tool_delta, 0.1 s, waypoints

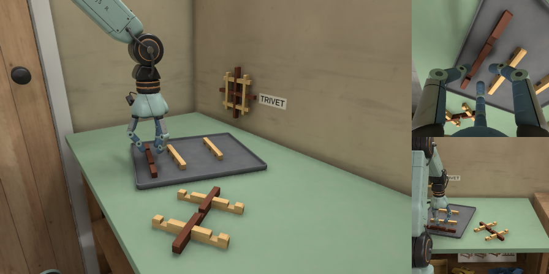R -145 275 658, 0 100 -1, 95 0 31, 37, tips 0 -27 146, 23 13 147, -23 13 146. Camera 332, 0 35 94, 100 0 0

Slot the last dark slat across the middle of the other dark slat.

R509497505500501500501i500500500m500500500
